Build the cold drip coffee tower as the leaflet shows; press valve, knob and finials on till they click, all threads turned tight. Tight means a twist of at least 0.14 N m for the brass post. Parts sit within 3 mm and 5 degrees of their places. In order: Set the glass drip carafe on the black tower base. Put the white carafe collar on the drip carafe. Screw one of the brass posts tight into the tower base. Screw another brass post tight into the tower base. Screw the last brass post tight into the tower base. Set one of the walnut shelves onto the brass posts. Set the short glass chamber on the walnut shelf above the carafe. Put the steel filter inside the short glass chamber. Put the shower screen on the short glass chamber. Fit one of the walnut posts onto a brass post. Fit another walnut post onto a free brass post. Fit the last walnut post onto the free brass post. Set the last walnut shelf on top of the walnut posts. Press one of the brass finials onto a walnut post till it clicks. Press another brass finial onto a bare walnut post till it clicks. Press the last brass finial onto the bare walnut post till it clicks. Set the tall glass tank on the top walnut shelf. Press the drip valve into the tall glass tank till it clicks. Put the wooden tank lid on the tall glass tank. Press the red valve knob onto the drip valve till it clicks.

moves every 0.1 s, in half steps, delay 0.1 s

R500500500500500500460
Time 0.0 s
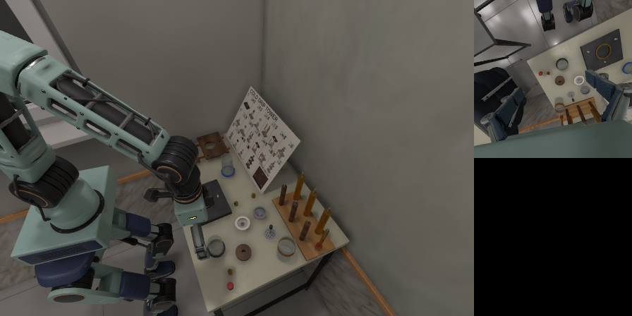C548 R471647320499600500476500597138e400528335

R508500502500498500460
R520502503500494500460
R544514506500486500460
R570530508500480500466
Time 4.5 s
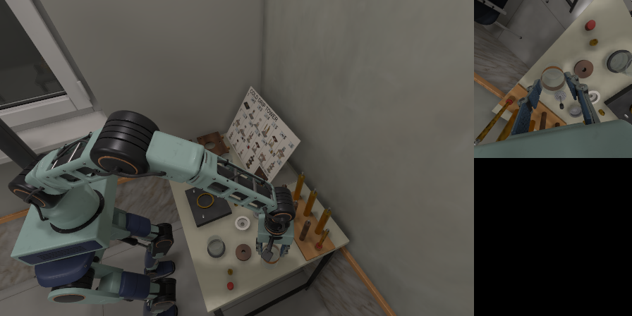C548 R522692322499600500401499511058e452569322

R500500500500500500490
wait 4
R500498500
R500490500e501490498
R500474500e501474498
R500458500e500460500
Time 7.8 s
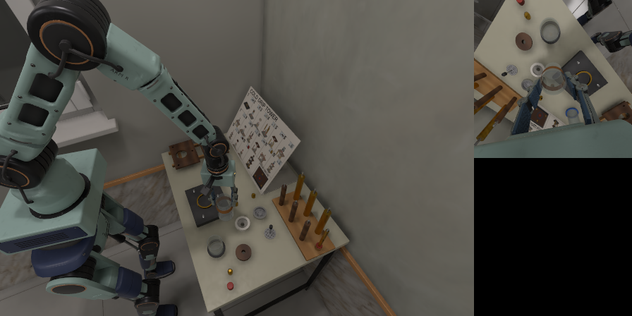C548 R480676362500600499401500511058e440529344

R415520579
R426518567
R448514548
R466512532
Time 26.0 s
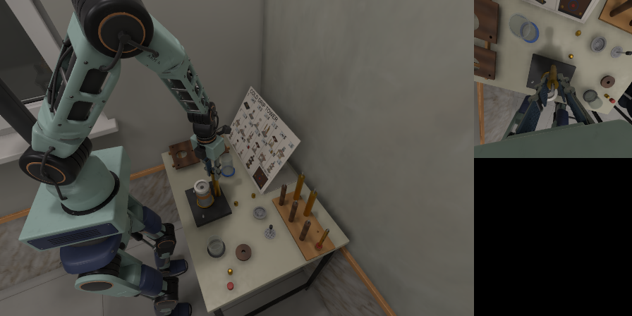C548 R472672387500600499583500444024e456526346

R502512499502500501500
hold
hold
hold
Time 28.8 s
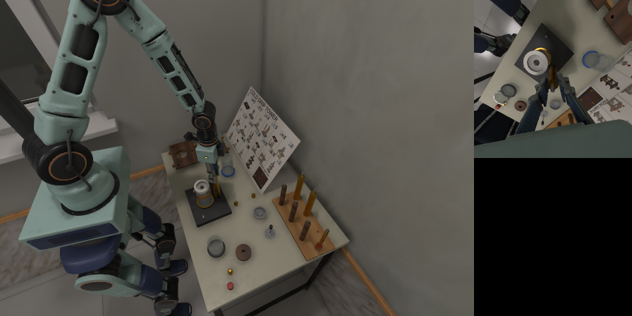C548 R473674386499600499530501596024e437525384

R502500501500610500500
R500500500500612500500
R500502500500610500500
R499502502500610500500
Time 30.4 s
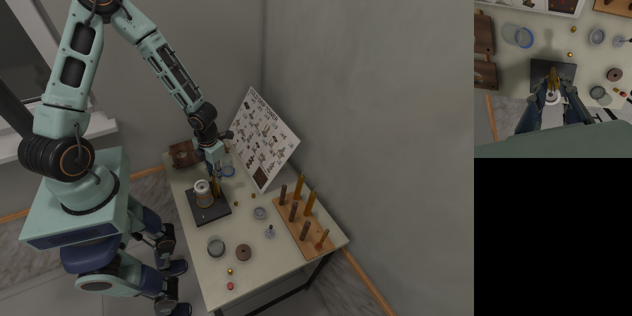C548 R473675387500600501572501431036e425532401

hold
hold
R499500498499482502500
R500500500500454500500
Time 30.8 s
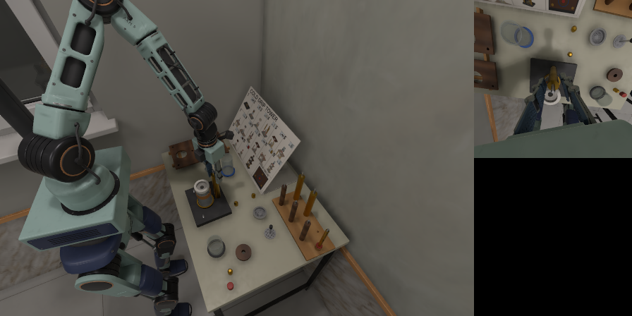C548 R473675387500600501573501432036e425532401

R500500500500426500500
R500500500498404499500e514486477
R500500500499392498500
R500498500501390498500
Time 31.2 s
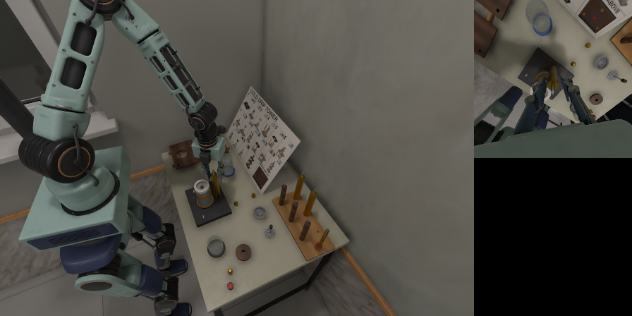C548 R472675387500600500600500496036e429529395

R500498500500388500500
R502500501498388499500
R500500500498388499500
R500500500500388500500e520490470
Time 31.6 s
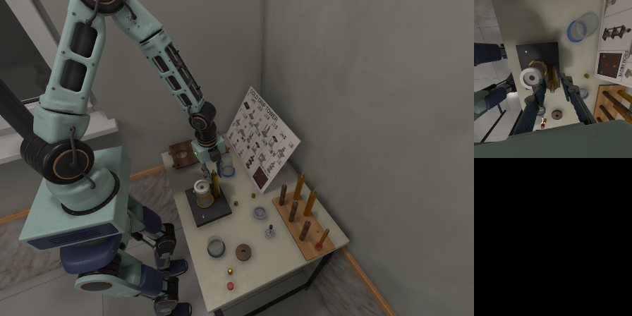C548 R473675387500600500576500565036e433526389

R500500500500390500500
R500500500500390500500
R500500500499390502500
R500500500499388502500
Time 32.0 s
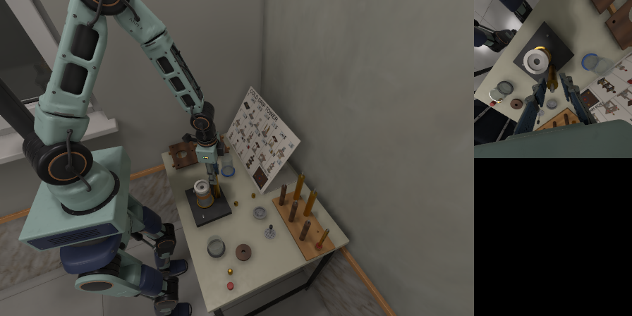C548 R472675387500600500502500600036e437524382

R500500500500390500500
R500500500500390500500
R500500500500390500500
R500500500500390500500
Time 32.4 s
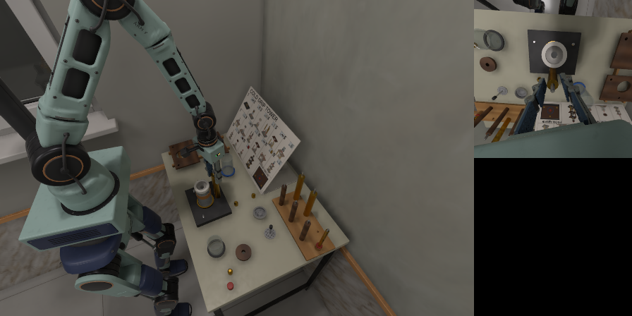C548 R473675387499600500427500568036e442523376

R498500499500388500500
R500500500500390500500
R500500500500392500500
R500500500500390500500
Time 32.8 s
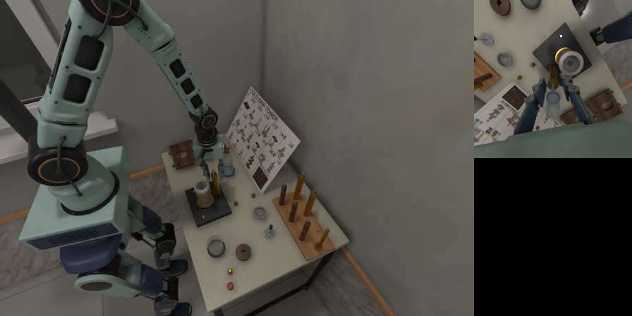C548 R473675387500600500402500480036e447523368

R499500498500388500500
R501500498500388500500e514502477
R500500500500390500500
R499500502500390500500
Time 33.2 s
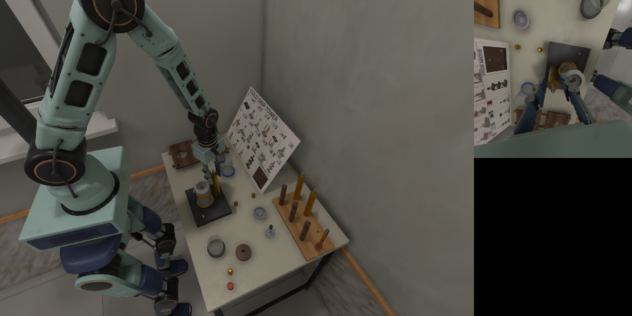C548 R473675386500600499450499413036e450523362

R500500500500390500500
R501500498500390500500
R500500500500390500500
R500500500500390500500
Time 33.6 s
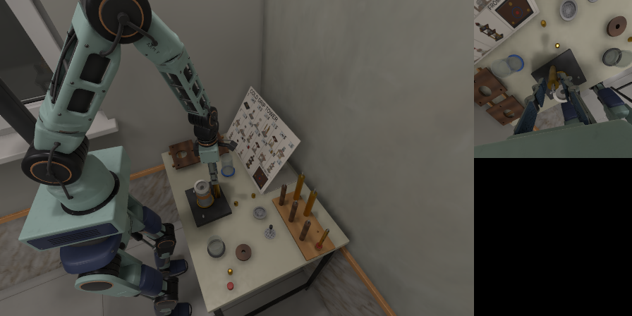C548 R473675386500600499522499403036e453525356

R500500500500400500500
R500502500500416500500
R500502500500442500500
R500500500502476501500
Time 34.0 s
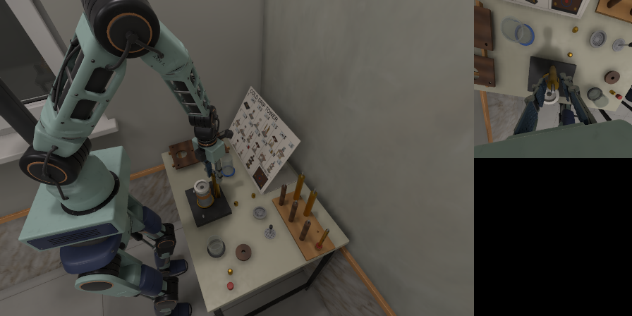C548 R473675386500600499582499442036e458527348

hold
hold
hold
R500500500500500500478
hold
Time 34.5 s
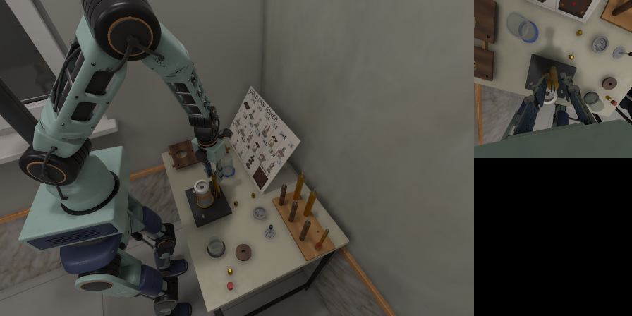C548 R473675386500600500583500444036e458527347

hold
hold
hold
hold
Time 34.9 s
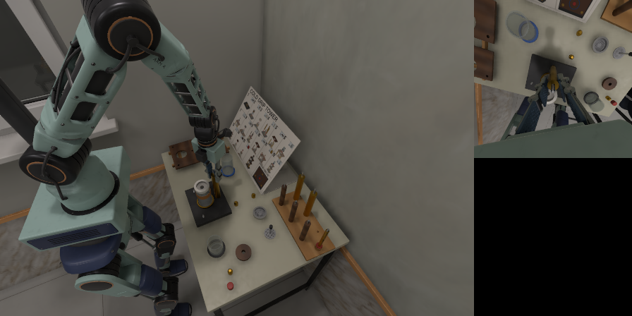C548 R473675386500600500583500444024e458527347

R500500500500518500500
R500500500500546500500
R500500500500574500500
R500500500500596500500
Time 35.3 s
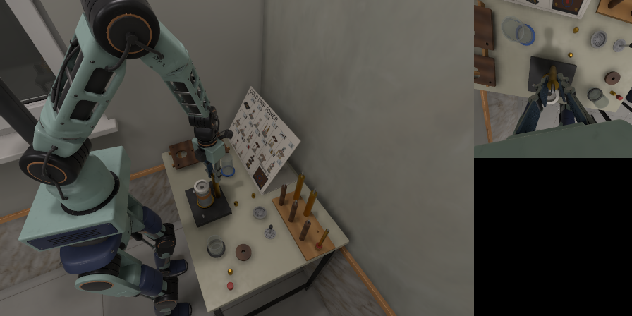C548 R473675386500600500567500426024e457526350

R500500500500608500500e476488543
R500500500500612500500
R499500502500610500500
R499500502500610500500
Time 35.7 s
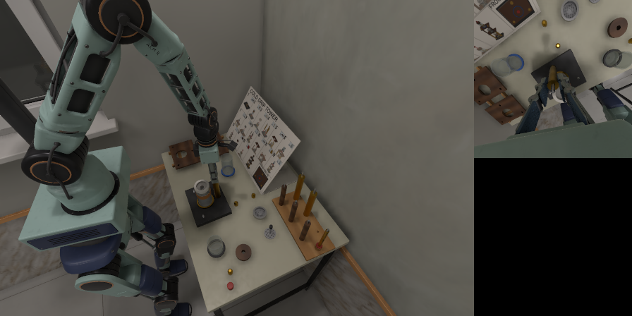C548 R473675386500600500493500400024e452524358

R499500502500612500500
R499500502500612500500
R499500502500610500500
R499500502500612500500
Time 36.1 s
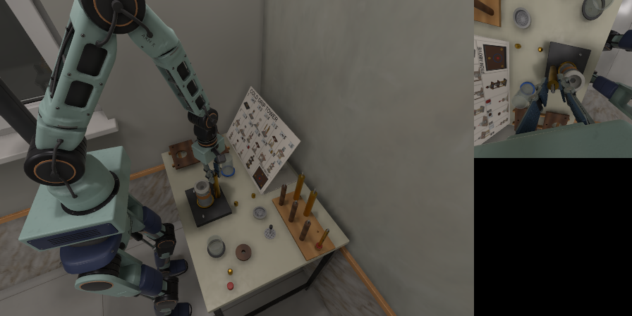C548 R473675386500600500428499431024e449523363

R501500502500610500500
R501500502500608500500
R501500502500610500500
R501500502500610500500
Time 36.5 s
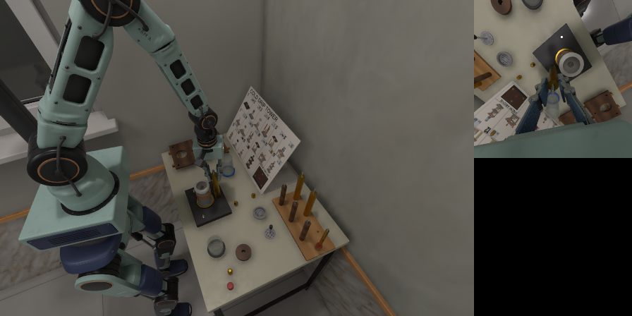C548 R472675386500600500402500519024e445523371

R501500502500610500500e478502536
R501500502500610500500
R501500502500610500500
R501500502500610500500
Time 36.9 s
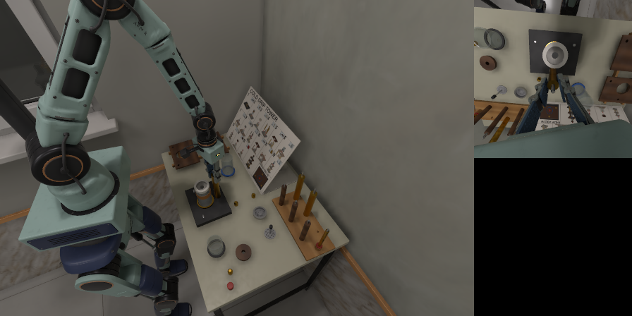C548 R472675386500600500449500586024e440524378

R501500502500610500500
R501500502502612501500
R502500501502612501500
R502500501500612500500
